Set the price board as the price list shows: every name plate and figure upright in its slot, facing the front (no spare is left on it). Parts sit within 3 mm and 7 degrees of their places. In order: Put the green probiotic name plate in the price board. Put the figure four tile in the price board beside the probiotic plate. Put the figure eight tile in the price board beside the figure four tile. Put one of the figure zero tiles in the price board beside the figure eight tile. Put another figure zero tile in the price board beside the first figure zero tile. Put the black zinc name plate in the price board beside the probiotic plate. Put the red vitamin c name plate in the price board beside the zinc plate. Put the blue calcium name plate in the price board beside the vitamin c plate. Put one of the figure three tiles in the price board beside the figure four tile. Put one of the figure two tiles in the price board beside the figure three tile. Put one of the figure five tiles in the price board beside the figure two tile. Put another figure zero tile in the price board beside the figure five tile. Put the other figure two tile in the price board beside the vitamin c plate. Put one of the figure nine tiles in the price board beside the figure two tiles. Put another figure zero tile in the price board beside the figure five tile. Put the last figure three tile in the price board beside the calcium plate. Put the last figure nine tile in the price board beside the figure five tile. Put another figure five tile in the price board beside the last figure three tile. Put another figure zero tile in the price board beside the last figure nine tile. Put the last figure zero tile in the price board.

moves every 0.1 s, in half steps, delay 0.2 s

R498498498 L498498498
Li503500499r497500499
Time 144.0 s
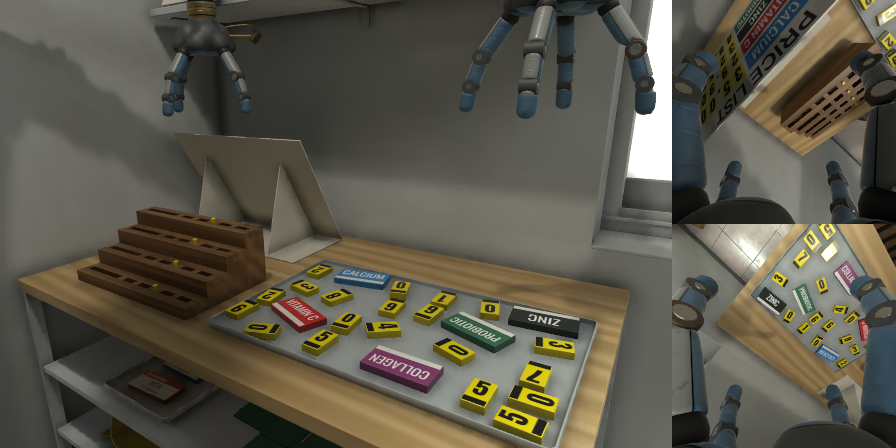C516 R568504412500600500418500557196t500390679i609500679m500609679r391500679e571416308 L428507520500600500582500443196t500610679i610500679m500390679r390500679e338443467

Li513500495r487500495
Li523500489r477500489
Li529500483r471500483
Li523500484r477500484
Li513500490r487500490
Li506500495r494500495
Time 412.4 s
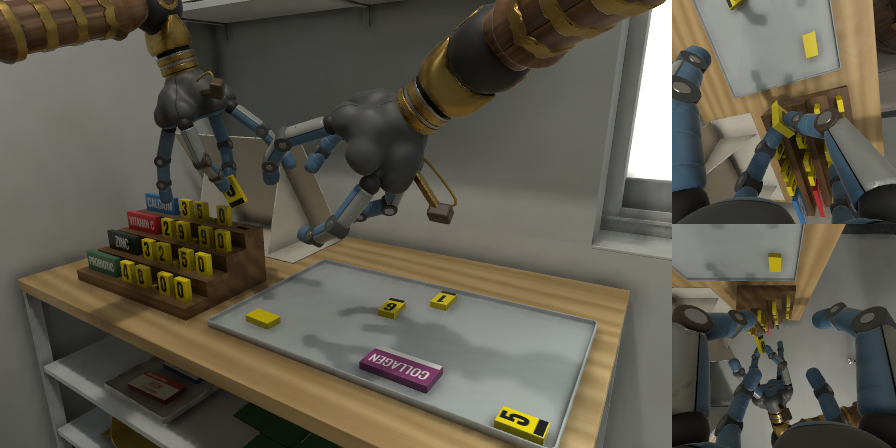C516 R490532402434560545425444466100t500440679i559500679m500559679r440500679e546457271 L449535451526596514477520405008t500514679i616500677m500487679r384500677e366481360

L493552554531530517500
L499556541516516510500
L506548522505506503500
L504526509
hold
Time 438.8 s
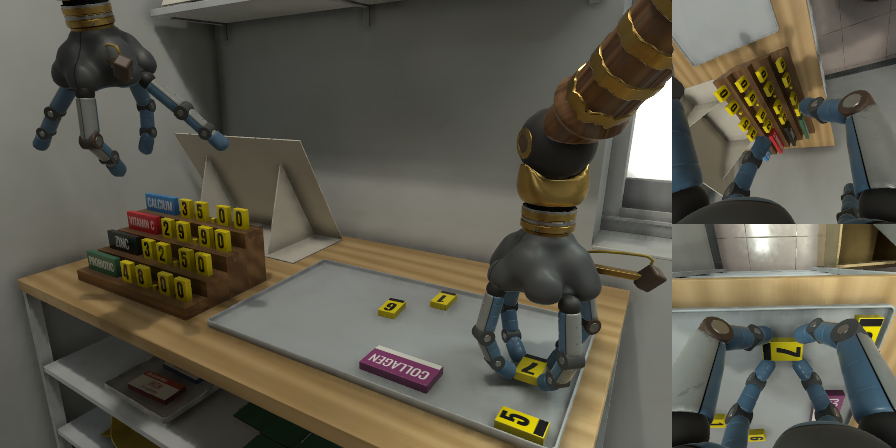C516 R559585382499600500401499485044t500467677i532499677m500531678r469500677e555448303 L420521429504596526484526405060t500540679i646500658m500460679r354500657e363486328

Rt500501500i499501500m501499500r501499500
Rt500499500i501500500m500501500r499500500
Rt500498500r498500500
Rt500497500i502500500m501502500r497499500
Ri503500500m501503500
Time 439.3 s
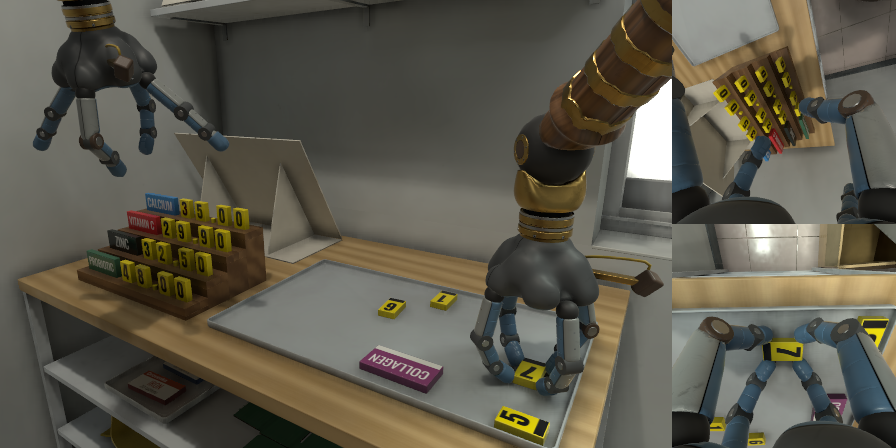C516 R559586383500600500401500484046t500466677i533498677m499531677r468502677e555448303 L420521430504597526484526405060t500540679i646500658m500460679r354500657e363486328

Rm501503501
Rt500498501i502501501r498499501
Rt500497501i502501501m500503501
Rr498499501
Rr498499501
R498496498
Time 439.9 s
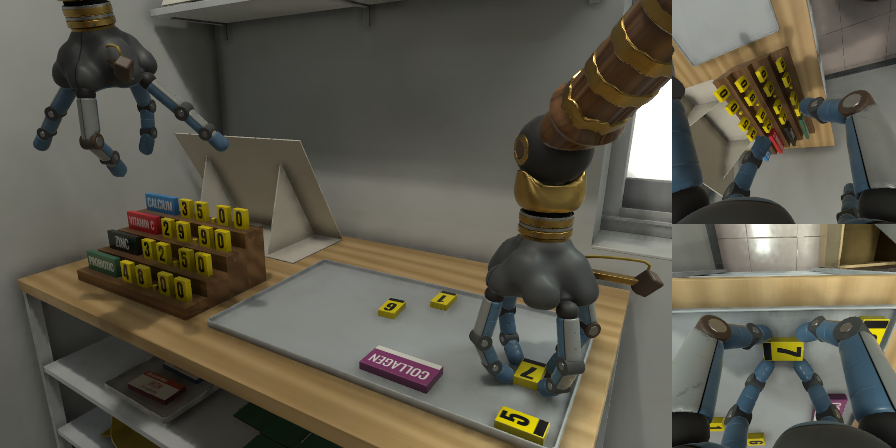C516 R559586383500600500401500484049t500464677i535499677m499533677r467501677e555448303 L420521430504597526484526405060t500540679i646500658m500460679r354500657e363486328

R498492498r497499501
R498480498m500502500
R496466499t500497501i505500501m500506501r495500501
R496448499t500494501i508501501m501509501r492500501
R497432497t500494501i508501501
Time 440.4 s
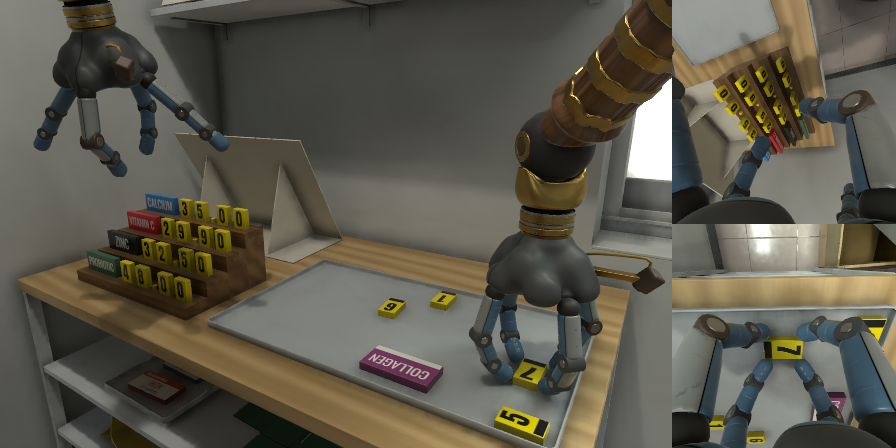C516 R559583383500600500401500485054t500462678i536499678m499536678r464500678e557446301 L420521430504597526484526405060t500540679i646500658m500460679r354500657e363486328

R500418498r495500500
R498414500t500498500m500502500e535456481
R498424500e531458488
R498440500
R496464499r499500500
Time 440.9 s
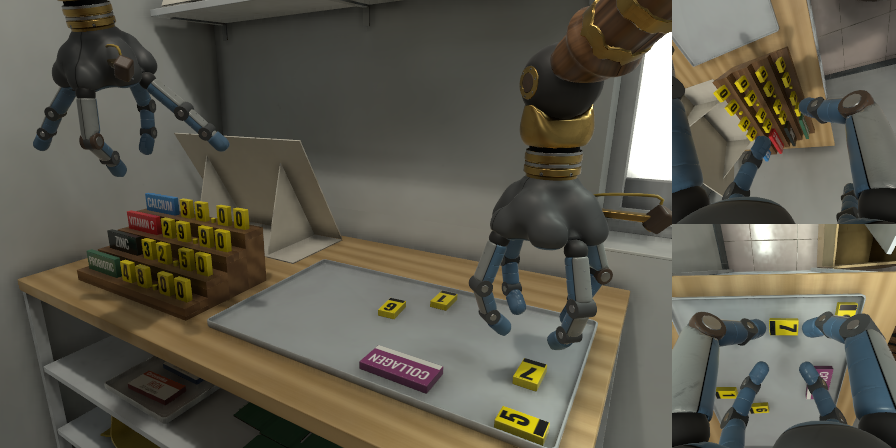C516 R559564383501600501401501485069t500456679i544500679m500544679r456500679e566436294 L420521430504597526484526405060t500540679i646500658m500460679r354500657e363487328

hold
R498498500
hold
hold
hold
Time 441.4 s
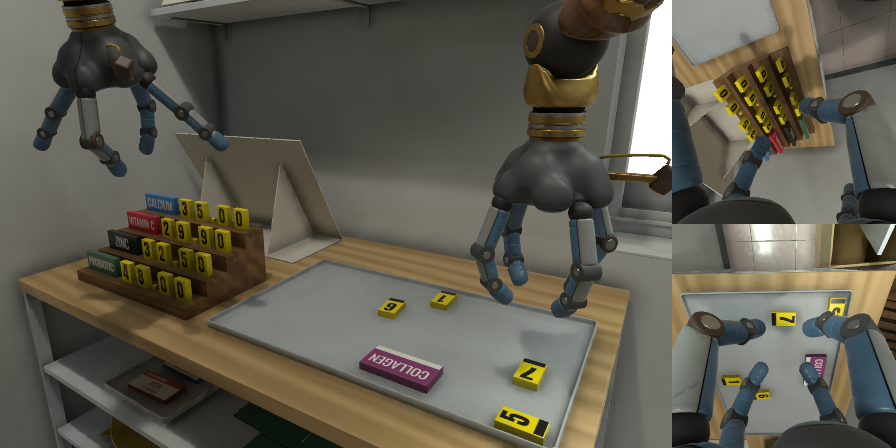C516 R559558383500600500401500485070t500455679i544500679m500544679r455500679e567434293 L420521430504597526484526405060t500540679i646500658m500460679r354500657e363487329

hold
hold
hold
hold
hold
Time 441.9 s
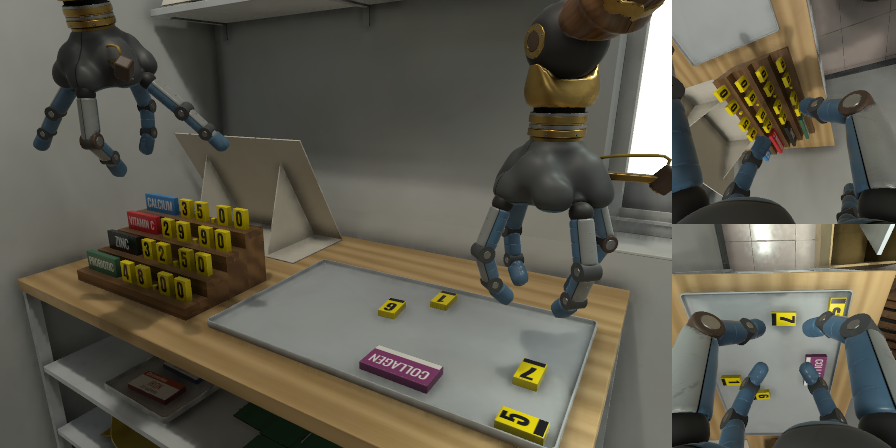C516 R559558383500600500401500485070t500455679i544500679m500544679r455500679e567434293 L420521430504597526484526405060t500540679i646500658m500460679r354500657e363487328

hold
hold
hold
hold
hold
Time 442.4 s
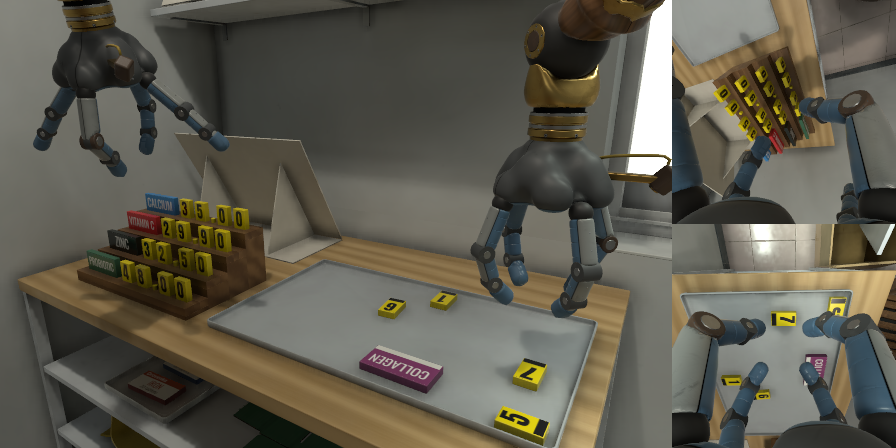C516 R559558383500600500401500485070t500455679i544500679m500544679r455500679e567434293 L420521430504597526484526405060t500540679i646500658m500460679r354500657e363487328

done
